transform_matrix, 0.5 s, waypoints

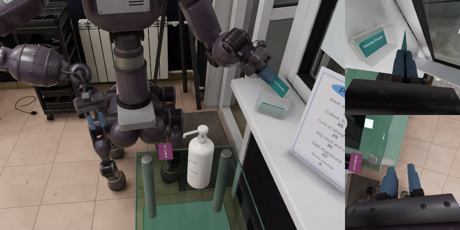R 532 -135 871, 55 18 -81, 33 -94 2, 21. L 520 463 979, 52 63 -58, 59 22 78, 2. Camera 1250 -7 1480, -76 14 -64, 18 98 0
right matrix: 0.762 0.335 0.554 0.532 0.284 -0.942 0.179 -0.135 0.582 0.020 -0.813 0.871; gripper: 0.021
left matrix: -0.615 0.589 0.525 0.520 0.748 0.223 0.626 0.463 0.252 0.777 -0.577 0.979; gripper: 0.002

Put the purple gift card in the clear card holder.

right matrix: 0.762 0.335 0.554 0.532 0.284 -0.942 0.179 -0.135 0.582 0.021 -0.813 0.871
left matrix: -0.624 0.580 0.523 0.525 0.742 0.230 0.630 0.464 0.245 0.781 -0.574 0.950; gripper: 0.000
